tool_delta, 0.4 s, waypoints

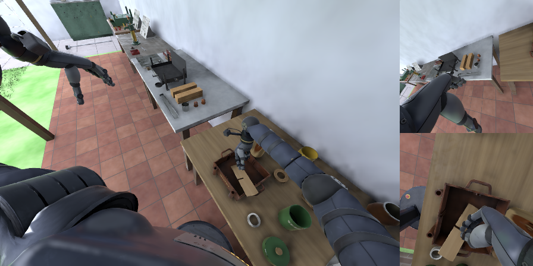R 207 609 292, 8 57 -82, -10 82 56, 0, tips 16 43 124, 24 54 125, 6 51 124, -10 42 60, -22 41 55. L -345 251 394, 0 100 0, -40 0 -92, 96, tips 15 12 123, 21 -106 124, 4 -106 125, -13 -107 122, -28 -104 102. Base. Head 24 50. Camera 717, 0 77 64, 100 0 0

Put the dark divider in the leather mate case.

R466474501489501512516t499488501i500510501m500513501r500498504l501498503 L500500500 B500500500
